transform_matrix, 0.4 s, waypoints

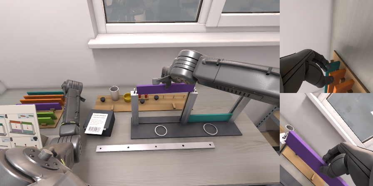R 539 183 271, 19 6 -98, 77 61 19, 4, tips 14 29 104, 20 46 105, 7 45 105, -8 36 47, -18 35 43. L 394 736 66, -41 62 -67, -83 -56 -1, 18, tips 12 -24 104, 20 -54 106, 5 -55 105, -8 -34 55, -18 -33 50. Base. Head 32 41. Camera 125 47 604, 63 40 -66, 53 -85 0
right matrix: -0.612 0.767 0.194 0.539 0.788 0.613 0.061 0.183 -0.072 0.190 -0.979 0.271; gripper: 0.004; thumb: 0.014 0.029 0.104; index: 0.020 0.046 0.105; middle: 0.007 0.045 0.105; ring: -0.008 0.036 0.047; little: -0.018 0.035 0.043
left matrix: 0.380 -0.829 -0.410 0.394 -0.555 -0.559 0.616 0.736 -0.740 -0.006 -0.673 0.066; gripper: 0.018; thumb: 0.012 -0.024 0.104; index: 0.020 -0.054 0.106; middle: 0.005 -0.055 0.105; ring: -0.008 -0.034 0.055; little: -0.018 -0.033 0.050
base: 0.000 0.000 0.000
head: 0.560 0.723

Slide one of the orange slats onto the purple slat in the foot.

right matrix: -0.614 0.774 0.157 0.541 0.788 0.612 0.068 0.188 -0.043 0.165 -0.985 0.267; gripper: 0.000; thumb: 0.012 0.047 0.097; index: 0.019 0.040 0.103; middle: 0.005 0.035 0.099
left matrix: 0.380 -0.829 -0.410 0.394 -0.556 -0.559 0.616 0.736 -0.740 -0.006 -0.673 0.066; middle: 0.005 -0.054 0.105; little: -0.017 -0.033 0.049
